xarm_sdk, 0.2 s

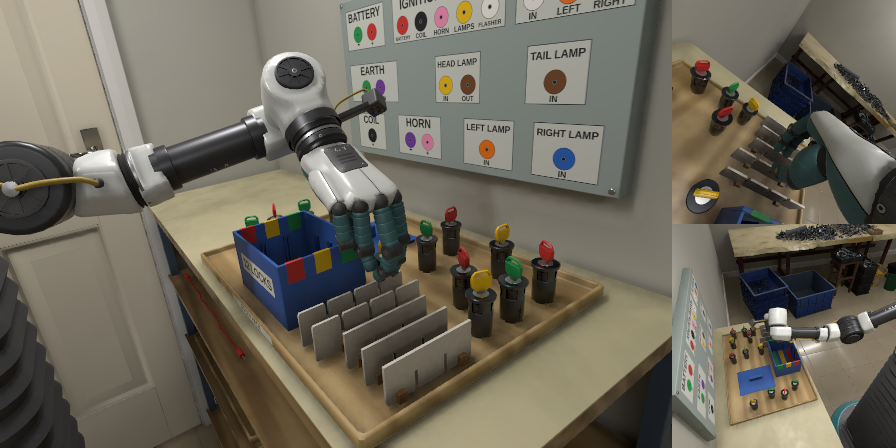R 561 -489 954, 0 -9 -100, -2 -100 9, 13, tips 15 32 124, 24 60 125, 6 60 125, -10 40 66, -22 39 60. Base. Camera 318 -825 1163, 47 81 -35, 84 -54 -11
arm.set_servo_cartesian([561.4, -489.1, 954.0, 174.9, -0.2, -0.9])
arm.set_gripper_position(115)
arm.move_thumb(15.2, 32.0, 124.5)
arm.move_index(23.7, 60.0, 125.4)
arm.move_middle(5.9, 59.9, 125.5)
arm.move_ring(-10.2, 39.8, 66.4)
arm.move_little(-21.5, 38.8, 60.0)
base.move(0.0, 0.0, 0.0)

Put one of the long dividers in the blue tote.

arm.set_servo_cartesian([560.9, -488.7, 949.9, 174.9, -0.3, -0.8])
arm.set_gripper_position(64)
arm.move_thumb(15.2, 33.0, 124.5)
arm.move_index(23.7, 61.0, 125.4)
arm.move_middle(5.9, 60.9, 125.5)
arm.move_ring(-10.2, 40.8, 66.4)
arm.move_little(-20.5, 38.8, 60.0)
base.move(0.0, -0.2, 0.0)
